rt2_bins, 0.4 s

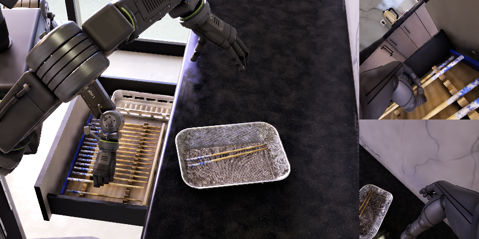R 509 -34 659, -1 0 -100, 98 -17 -1, 81, tips 13 -10 103, 18 89 104, 3 90 105, -11 90 102, -24 88 86. L 200 135 38, -8 -10 -99, 21 97 -12, 0, tips 15 -32 90, 16 -46 92, 6 -37 53, -9 -35 47, -18 -35 43. Base. Camera 371 -892 1362, 5 70 -71, 100 -6 1

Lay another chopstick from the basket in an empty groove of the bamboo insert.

0 128 128 128 128 128 128 0 128 128 128 128 128 128 128 128 128 128 128 128 128 128 128 127 122 115 129 132 128 255 128 128 128 128 128 128 128 128 128 128 128 128 128 128 128 128 128 128
